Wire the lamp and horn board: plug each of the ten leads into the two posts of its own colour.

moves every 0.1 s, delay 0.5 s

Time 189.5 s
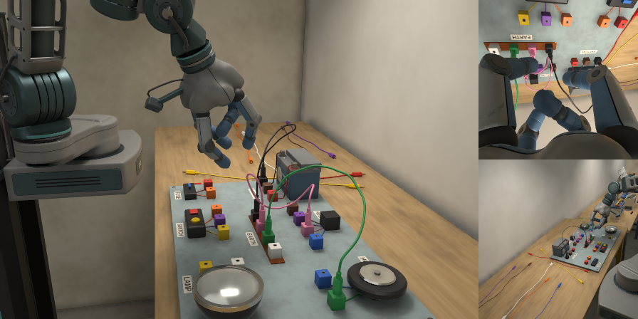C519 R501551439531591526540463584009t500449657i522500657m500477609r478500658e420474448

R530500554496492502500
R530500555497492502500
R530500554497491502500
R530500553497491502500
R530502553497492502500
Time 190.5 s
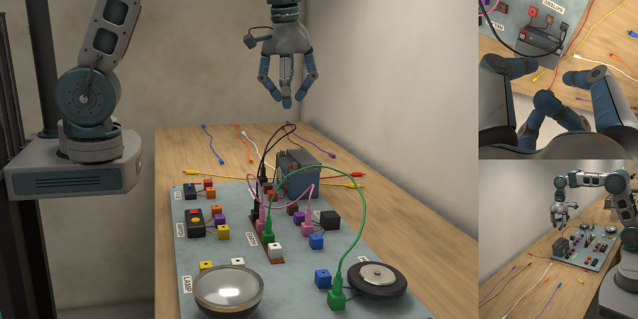C519 R532544494509599511515488598009t500449657i522500657m500477609r478500658e461479467

R520543535500493501500e527528524
R517547530501493501500
R516547528501494501500
R514543523501495500500
R511535518501496500500
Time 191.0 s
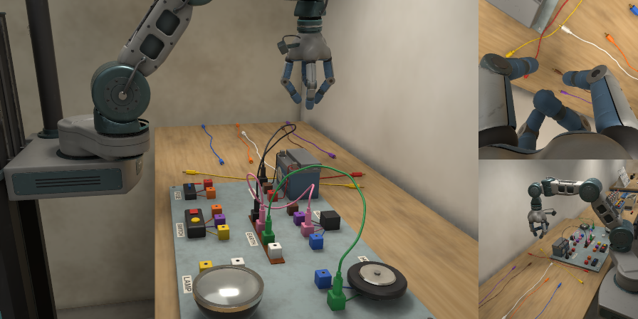C519 R546554520502600508500492600009t500449657i522500657m500477609r478500658e483490485

R508525512501497500500
R505516507
R502507503
R500502501
hold
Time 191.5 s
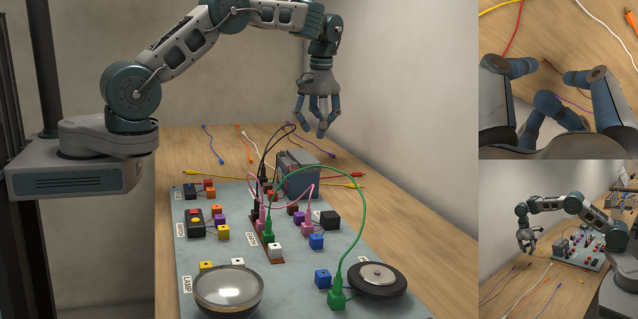C519 R555577536498600509489491599009t500449657i522500657m500477609r478500658e495502496

R500500499500499500500
hold
hold
R500506500
R500512500
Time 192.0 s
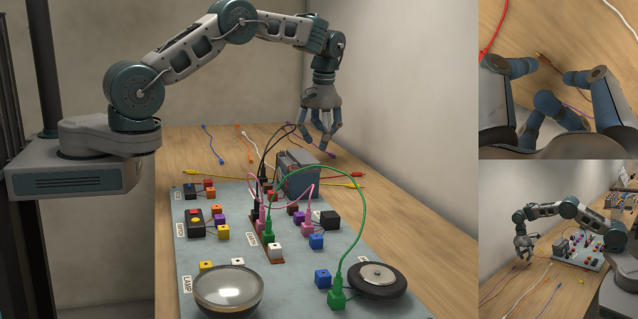C519 R556583539498600510487490599009t500449657i522500657m500477609r478500658e496505497

R500519500500499500500
R500523500
R500521499500499500500
R500516499500499499500
R500512500
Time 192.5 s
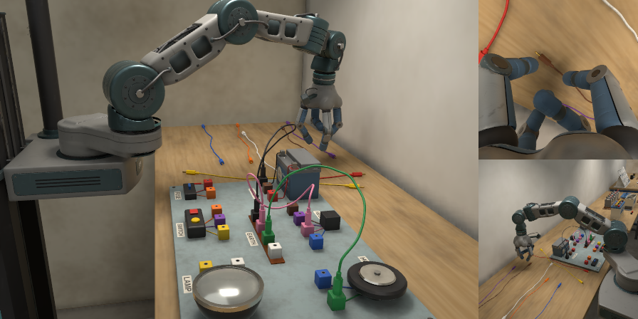C519 R556585538498600510486490598009t500449657i522500657m500477609r478500658e497506498

R500510501
hold
hold
R499502501
hold
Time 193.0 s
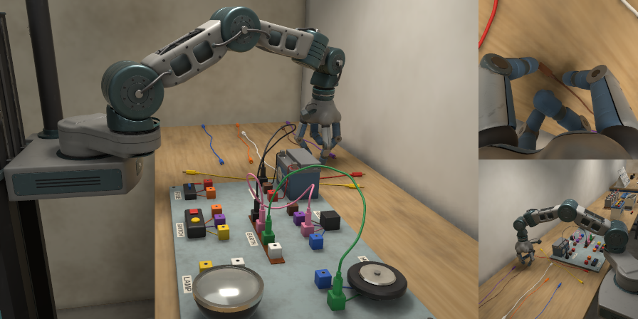C519 R557595538498600510484490598009t500449657i522500657m500477609r478500658e498510498

Rt500500501i491500500r510500499
Rr510500500
Ri491500500r510500499
Ri491500499r508500498
R500502500
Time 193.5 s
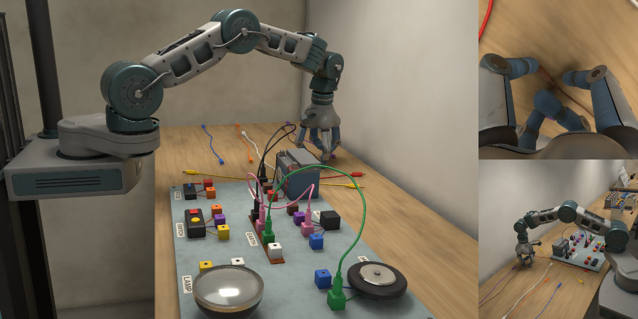C519 R557596538499600509484491598009t500449657i522500657m500477609r478500658e498510499

hold
hold
Rt500500499r503500499
hold
Rt500500499
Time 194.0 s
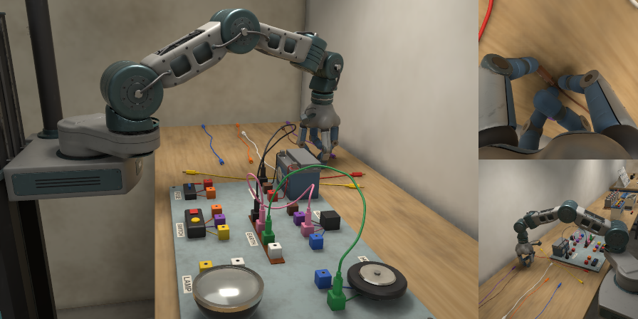C519 R557596538499600509484491598009t500448658i512500657m500477609r489500657e498510499

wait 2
R500495500t500500501e499502497
R500488500t500501502
R500480500
R500474500t500501500
R500477500t500500499
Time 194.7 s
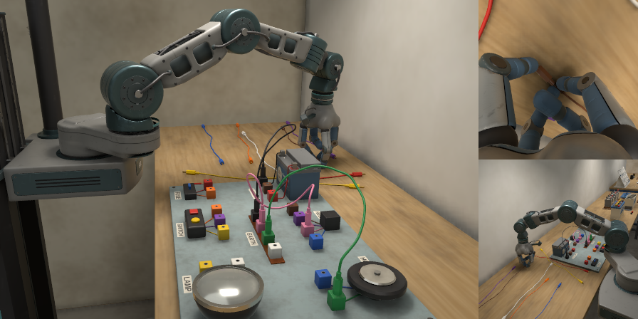C519 R557597538499600509484491598009t500448657i510500657m500477609r490500657e498510499

R500483500
R500491500
hold
hold
hold
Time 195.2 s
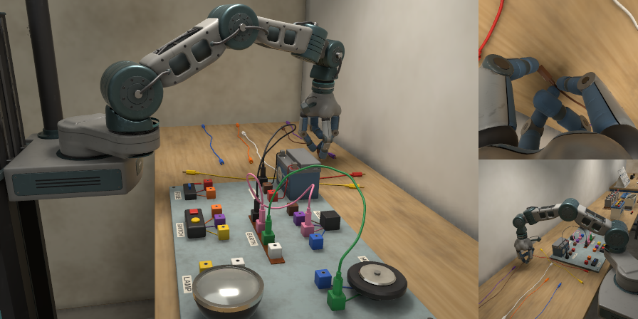C519 R557587538499600510484490598009t500449658i510500657m500477609r490500657e496507497

Rt500511500
Rt500519502
Rt500519502
Rt500520500
Rt500515498
Rt500513498
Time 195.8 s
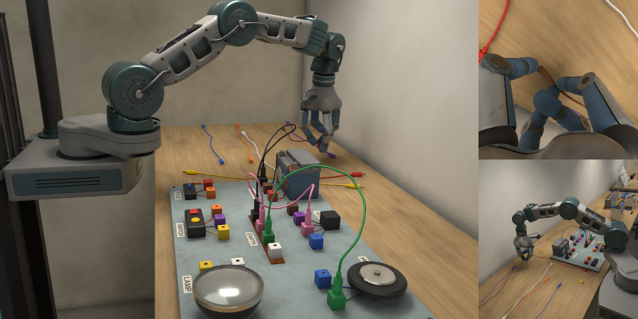C519 R557584538498600510484490598007t500451657i510500657m500477609r490500657e496506497

Rt500513497
Rt500512497
Rt500508497
Rt500501498
Rt500496500
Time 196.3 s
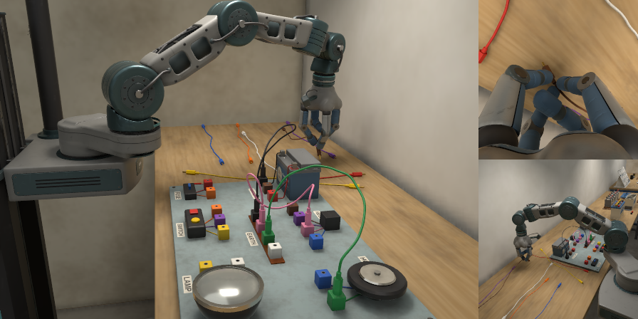C519 R557584538498600510484490598000t500479658i510500657m500477609r490500657e496506497

Rt500495501
Rt500495502
Rt500497501
hold
hold
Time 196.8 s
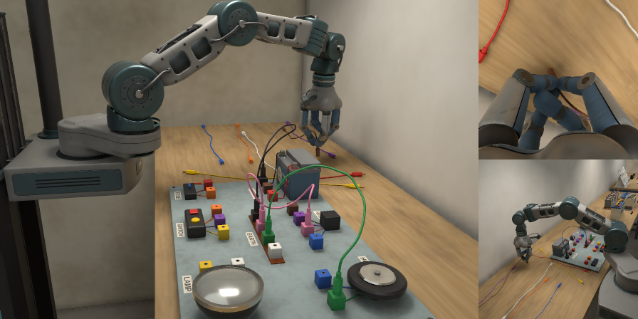C519 R557584538498600510484490598000t500485656i510500657m500477609r490500657e496506497

hold
R499494499500502500500
R498486497499505500500
R496476494498509499500
R494467492498513499500
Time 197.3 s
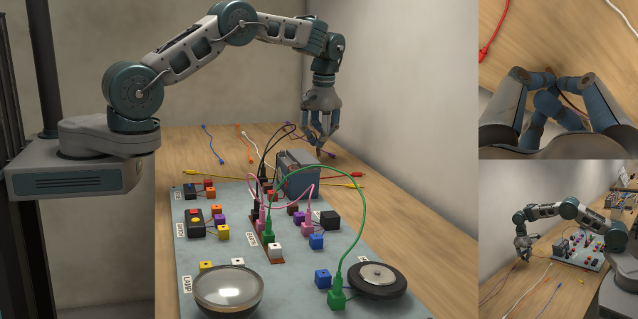C519 R557584538498600510484490598000t500480657i510500657m500477609r490500657e496506497

R492456489497517499500
R490450485497521498500
R486449479498524497500
R481453471499526496500
R476466462502526495500
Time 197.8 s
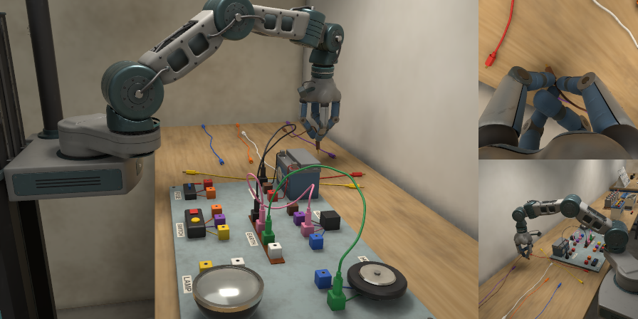C519 R555575536501600508496492600000t500480657i510500657m500477609r490500657e493500496

R471479455504526495500e452478460
R468491450506525495500e450481457
R468499449507523495500e448483458
R468505450509521495500
R467507450510520494500
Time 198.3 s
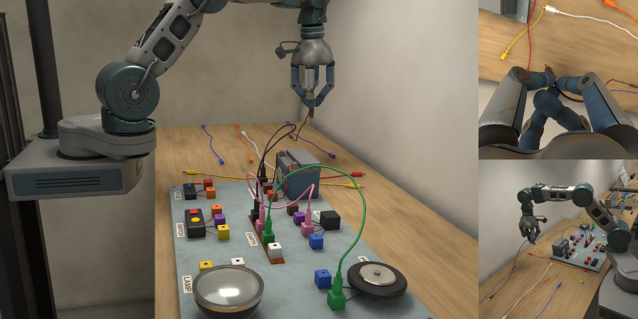C519 R547551523510599504539492592000t500480657i510500657m500477609r490500657e476486487

R467512450512518491500
R469517452514516489500
R473521458514513488500
R478524466512510489500
R486527479508506492500
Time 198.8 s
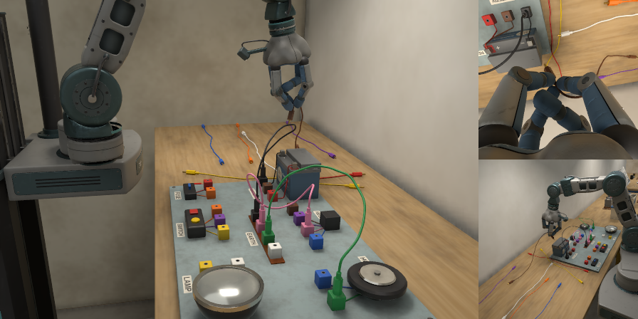C519 R530551496524596512571474565000t500480657i510500657m500477609r490500657e447477465

R493528489504503496500
R498530495
R499529498
R499524500500500500500
R500517500
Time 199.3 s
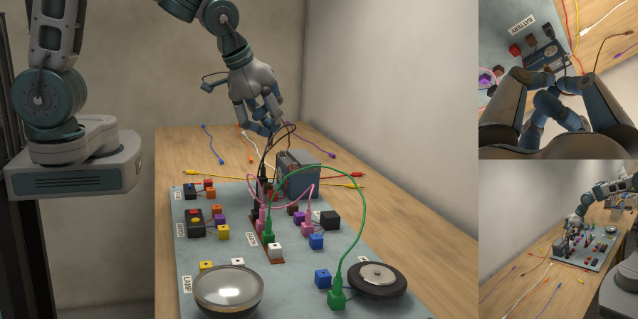C519 R518562477546585524575448540000t500480657i510500657m500477609r490500657e424474455

R500509500
hold
hold
hold
hold
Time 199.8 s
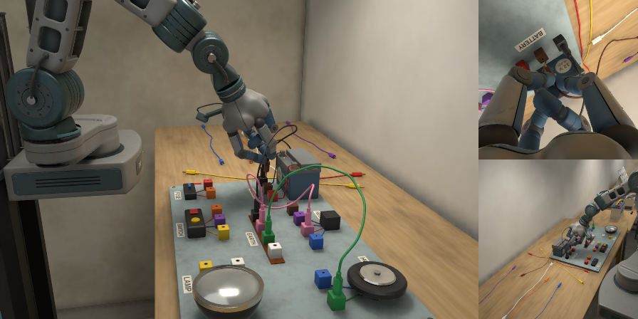C519 R517575476547585525575447539000t500480657i510500657m500477609r490500657e430476455

hold
hold
R502502500
R504505501
R504506501
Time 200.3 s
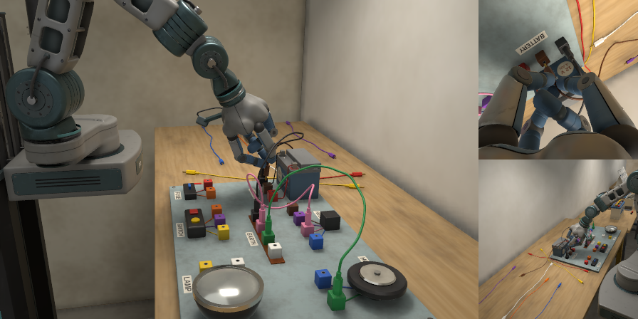C519 R517576476547585524575447539000t500480657i510500657m500477609r490500657e430476455

R502506500
R500506500
R500505500
hold
Rt500499500
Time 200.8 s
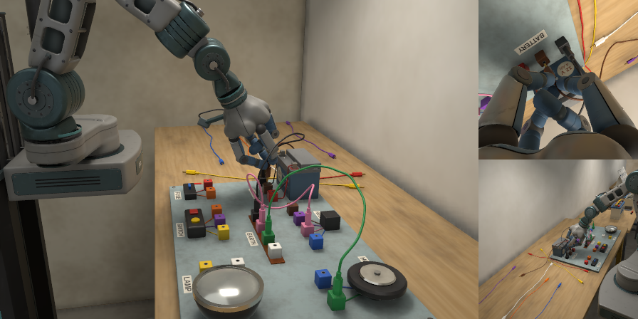C519 R518578476547585524575447539000t500480657i510500657m500477609r490500657e432477455

Rt500499501
Rt500498501
hold
R498501500501500498500
R497502499502500495500t500501500e492503499
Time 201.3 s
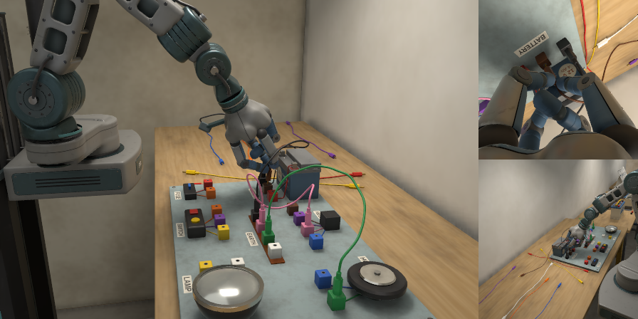C519 R518579476548585524575447539000t500480657i510500657m500477609r490500657e433477455

R496502498503500494500
R496503498503500494500t500502499
R498507499502500496500t500502499
R499510500t500502499
R499512500t500501499
R500514500t500499500i497500498r503500499
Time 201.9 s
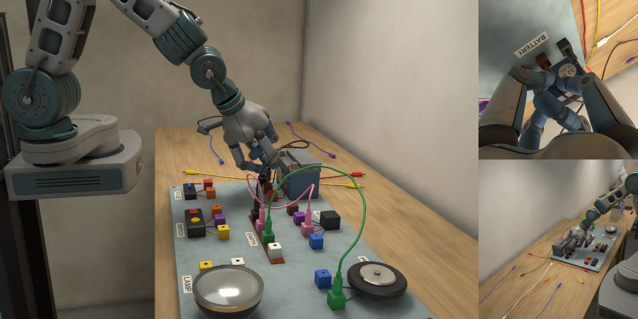C519 R517579475552581526572442538000t500479658i510500657m500477609r490500657e431478455

R500514500t500498500i495500497r505500498
R500516500t500495502i493500496r507500497
Rt500493503i491500496r509500496
R500508500t500496503i488500495r512500495
Rt500501501i486500494r514500493
